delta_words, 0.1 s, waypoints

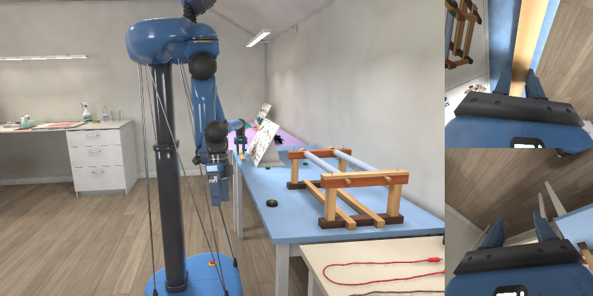R -18 375 861, 4 98 -21, 38 18 91, 60. L 121 527 2057, 0 100 0, -100 0 -7, 31. Base. Camera 1371, -1 23 97, 100 3 0

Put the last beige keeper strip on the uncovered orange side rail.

R right 0 L up 49 tipaway 0 close 31 B500499500
